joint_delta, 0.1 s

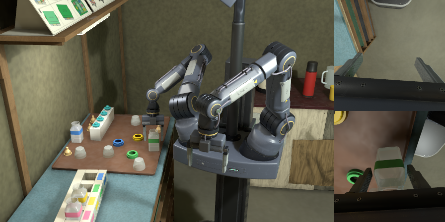R joints 6 -65 -93 132 -65 52 -87, -26 -397 66, 27 11 -96, -39 92 0, 74. L joints -36 34 -6 88 -15 69 38, 444 15 280, 0 0 -100, 0 100 0, 110. Torso joints 562. Base. Camera 1516 304 988, -84 -34 -41, -37 93 -1

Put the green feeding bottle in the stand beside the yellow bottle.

R500501501500501500501477 B500500500
